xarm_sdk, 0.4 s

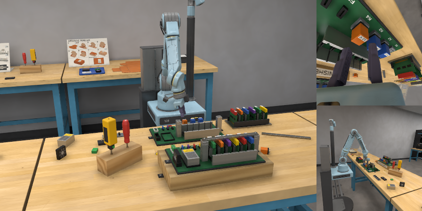R 407 -12 89, 11 21 -97, -87 50 1, 31. Base. Camera 1901 -507 686, -92 22 -33, 24 97 -2
arm.set_servo_cartesian([406.8, -12.0, 89.5, 179.5, 13.6, -120.2])
arm.set_gripper_position(366)
base.move(0.0, 0.0, 0.0)

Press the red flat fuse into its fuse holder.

arm.set_servo_cartesian([402.6, -32.9, 89.4, 179.8, -3.3, -141.4])
